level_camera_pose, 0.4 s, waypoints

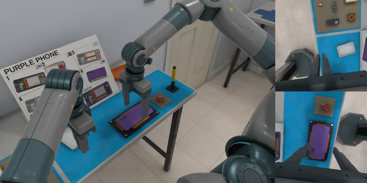R -7 621 602, 1 100 0, 69 -1 -72, 96. L -172 570 383, 0 100 0, -70 0 71, 9. Base. Camera 1545, 0 66 75, 100 0 0
R498655401501600500569499428096 L457643346500600500430500571009 B500500500

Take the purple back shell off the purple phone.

R498668404500600500569500428096 L457643346500600500430500571010
